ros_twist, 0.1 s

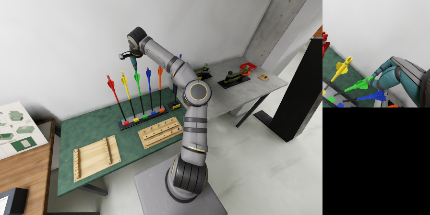R 620 -5 449, 1 0 -100, 100 -5 1, 2, tips 13 28 105, 14 48 106, 5 37 58. Base. Camera 10 125 824, 59 -28 -76, -43 -90 0

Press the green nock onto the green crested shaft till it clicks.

twist: {linear: {x: 0.000, y: 0.000, z: 0.000}, angular: {x: 0.00, y: 0.00, z: 0.00}}
gripper: {position: 0.001}
thumb: {thumb_x: 0.000, thumb_y: 0.000, thumb_z: 0.000}
index: {index_x: 0.000, index_y: 0.000, index_z: 0.000}
middle: {middle_x: 0.000, middle_y: 0.000, middle_z: 0.000}
cmd_vel: {linear: {x: 0.000, y: 0.000}, angular: {z: 0.00}}
